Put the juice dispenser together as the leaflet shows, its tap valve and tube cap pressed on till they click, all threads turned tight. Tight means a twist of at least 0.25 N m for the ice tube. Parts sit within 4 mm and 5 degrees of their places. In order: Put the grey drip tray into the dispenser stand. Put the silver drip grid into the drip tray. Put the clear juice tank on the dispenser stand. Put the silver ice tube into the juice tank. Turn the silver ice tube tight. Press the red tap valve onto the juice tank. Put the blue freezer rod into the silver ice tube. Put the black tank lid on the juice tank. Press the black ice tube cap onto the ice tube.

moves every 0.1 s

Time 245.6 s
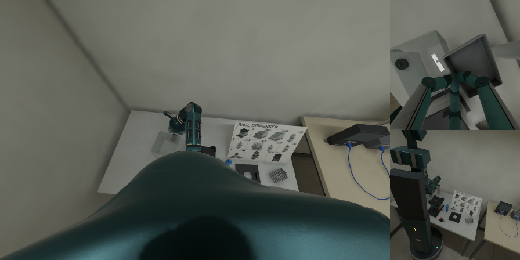C562 R470681348479597511590515541000t500494651i509505652m494503651e498637283

B491500502
B476500504
B460500506
B449500506
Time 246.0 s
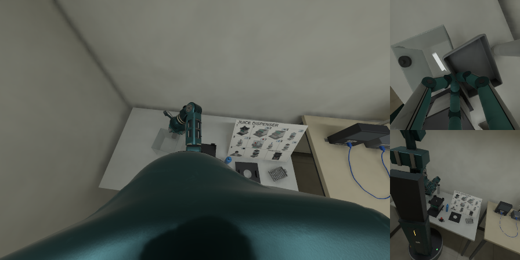C562 R471682346479597510590515541000t500494651i509505652m494503651e499637281

B446500507
B451500507
B463500506
B479500504
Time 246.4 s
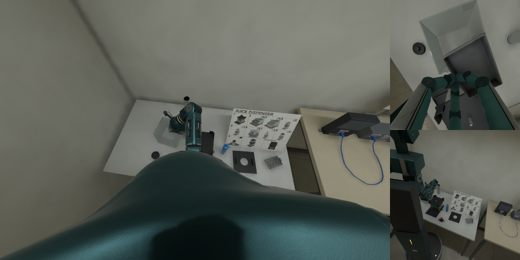C561 R470681349479597512590514541000t500494651i509505652m494503651e498637286

B488500506
B483500518
B467499534
R499497495 B453498546
